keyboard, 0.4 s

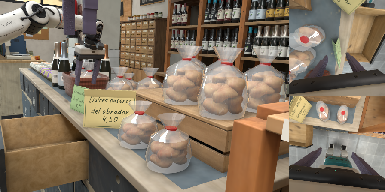R -139 -26 552, 0 100 0, 51 0 -86, 128. L -262 180 1176, -18 97 19, -72 0 -70, 76. Camera 1205, 1 19 98, 100 -5 0

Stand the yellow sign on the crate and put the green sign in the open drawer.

L> a9 f48 w9 x28
